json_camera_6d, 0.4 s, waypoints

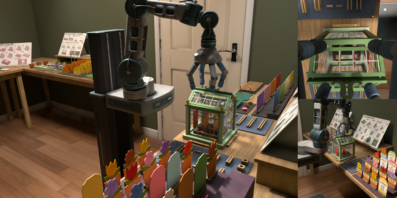R 243 -59 1054, 4 94 33, -13 -32 94, 98, tips 0 -59 157, 58 0 158, 0 58 157, -58 0 157. Base. Camera 552, -4 -95 -32
{"arm": {"position": [0.243, -0.059, 1.054], "rotation": [-0.991, 0.079, -0.110, -0.130, -0.324, 0.937], "gripper": 0.098, "thumb": [0.000, -0.059, 0.157], "index": [0.058, 0.000, 0.158], "middle": [0.000, 0.058, 0.157], "ring": [-0.058, 0.000, 0.157]}, "base": [0.000, 0.000, 0.000]}

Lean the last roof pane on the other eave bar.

{"arm": {"position": [0.195, -0.108, 1.001], "rotation": [-0.993, -0.003, 0.116, 0.111, -0.328, 0.938], "gripper": 0.098, "thumb": [0.000, -0.058, 0.157], "index": [0.058, 0.000, 0.157], "middle": [0.000, 0.059, 0.157], "ring": [-0.059, 0.000, 0.157]}, "base": [0.000, 0.000, 0.000]}
